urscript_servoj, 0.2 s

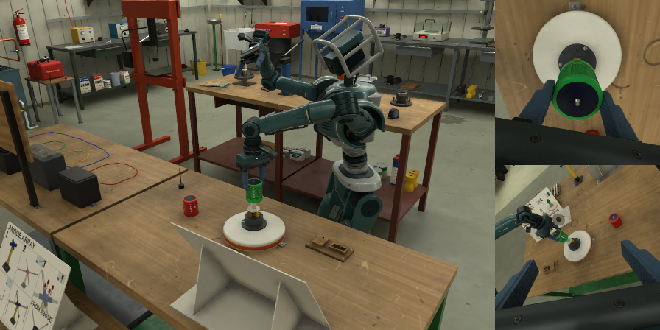R joints 95 44 -39 103 -75 84 35, 433 -114 1414, 39 75 -54, 65 -64 -41, 110. L joints -42 131 32 95 -61 72 144, 473 348 1107, 0 0 -100, 88 47 0, 58. Torso joints 479. Base. Camera 625 1626 1765, -9 -91 -41, -99 11 -3
servoj([1.6549, 0.7740, -0.6751, 1.8042, -1.3039, 1.4731, 0.6119]) # right
rq_move(0) # right
servoj([-0.7343, 2.2885, 0.5566, 1.6533, -1.0643, 1.2526, 2.5083]) # left
rq_move(120) # left
set_torso([0.479])
set_base([0.000, 0.000, 0.0000])

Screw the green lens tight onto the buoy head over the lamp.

servoj([-0.7560, 2.3073, 0.5628, 1.6459, -1.0589, 1.2372, 2.5107]) # left
rq_move(157) # left
